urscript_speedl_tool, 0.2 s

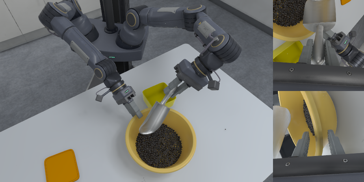R -7 691 408, 56 58 -60, -39 82 42, 36. L 111 553 419, -65 75 -14, -76 -65 4, 22. Camera 778, -1 79 61, 100 1 0

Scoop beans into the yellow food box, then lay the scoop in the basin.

speedl(in_tool([-0.004, 0.000, 0.002, 0.00, 0.00, 0.00]), a=5) # right
rq_move(180) # right
speedl(in_tool([0.000, 0.000, 0.000, 0.00, 0.00, 0.00]), a=5) # left
rq_move(254) # left
